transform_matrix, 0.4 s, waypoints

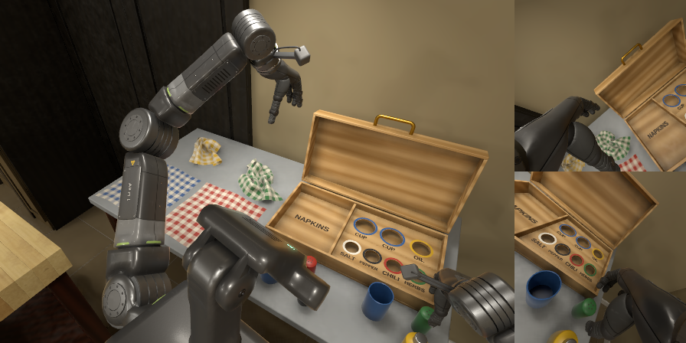R 455 -242 109, 0 0 -100, 99 11 0, 62, tips 15 8 124, 24 85 126, 6 86 125, -10 40 66, -21 39 59. L 549 223 390, 0 0 -100, -100 0 0, 96, tips 15 12 123, 21 -106 124, 4 -106 125, -13 -107 122, -28 -104 102. Base. Camera -24 -144 724, 61 49 -62, 62 -78 -1
right matrix: -0.106 0.994 0.003 0.455 0.994 0.106 0.004 -0.242 0.004 0.003 -1.000 0.109; gripper: 0.062; thumb: 0.015 0.008 0.124; index: 0.024 0.085 0.126; middle: 0.006 0.086 0.125; ring: -0.010 0.040 0.066; little: -0.021 0.039 0.059
left matrix: 0.000 -1.000 -0.002 0.549 -1.000 0.000 0.000 0.223 0.000 0.002 -1.000 0.390; gripper: 0.096; thumb: 0.015 0.012 0.123; index: 0.021 -0.106 0.124; middle: 0.004 -0.106 0.125; ring: -0.013 -0.107 0.122; little: -0.028 -0.104 0.102
base: 0.000 0.000 0.000

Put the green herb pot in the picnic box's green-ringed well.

right matrix: -0.106 0.994 0.002 0.456 0.994 0.106 0.004 -0.242 0.004 0.003 -1.000 0.093; gripper: 0.051; thumb: 0.015 0.013 0.124; index: 0.024 0.080 0.126; middle: 0.006 0.081 0.125; ring: -0.010 0.040 0.065; little: -0.021 0.039 0.060
left matrix: 0.000 -1.000 -0.001 0.549 -1.000 0.000 0.000 0.223 0.000 0.001 -1.000 0.390
